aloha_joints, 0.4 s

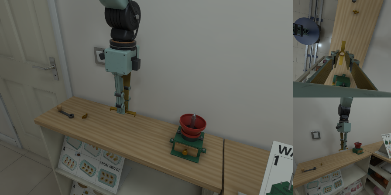R joints 6 29 115 2 35 -102, 693 -57 1020, 0 2 -100, 100 8 0, 27. Torso joints 144. Camera 176 -356 1395, 82 31 -49, 38 -92 5
[0.097, 0.512, 2.014, 0.041, 0.618, -1.779, 0.15, 0.144]

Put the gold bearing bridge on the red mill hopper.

[0.233, 0.514, 1.896, 0.005, 0.732, -1.852, 0.08, 0.144]
